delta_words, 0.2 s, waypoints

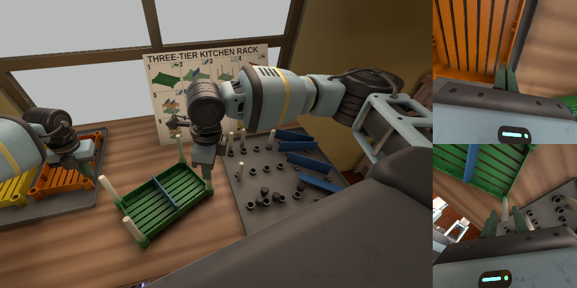R -21 422 321, 0 100 1, 16 -1 99, 32. L -404 511 373, 0 100 1, 97 0 24, 2. Base. Camera 545, 0 71 70, 100 0 0

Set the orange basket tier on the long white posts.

R right 3 tipaway 0 L up 3 tipaway 0 close 2 B500500500
